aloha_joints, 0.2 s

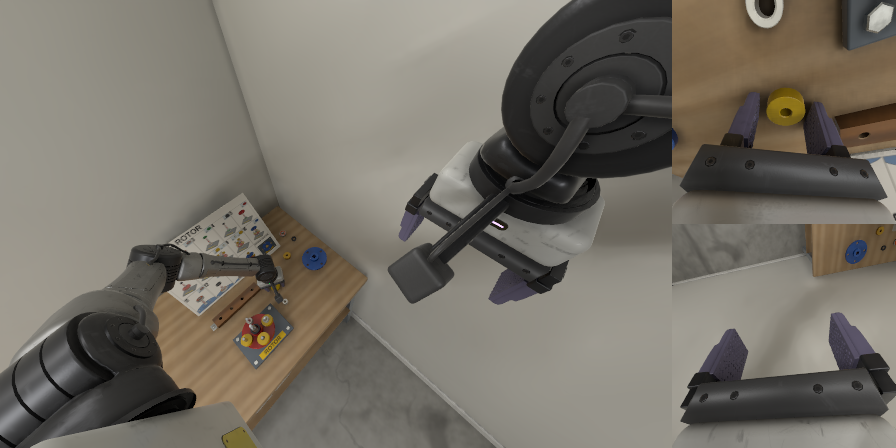R joints 133 14 -100 103 -49 83 -97, 379 27 742, 0 0 -100, 0 100 0, 94. L joints 6 53 -55 76 51 -43 85, 283 455 17, 0 0 -100, -87 49 0, 52. Torso joints 703. Base. Camera 213 47 960, 41 37 -83, 67 -74 0
[0.099, 0.930, -0.965, 1.325, 0.896, -0.757, 1.479, 0.55, 2.327, 0.239, -1.747, 1.792, -0.847, 1.456, -1.700, 1.00, 0.703, 0.000, 0.000, 0.000]

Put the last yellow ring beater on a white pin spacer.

[0.098, 0.926, -0.965, 1.321, 0.892, -0.755, 1.479, 0.55, 2.327, 0.239, -1.746, 1.792, -0.847, 1.456, -1.700, 1.00, 0.703, 0.000, 0.000, 0.000]
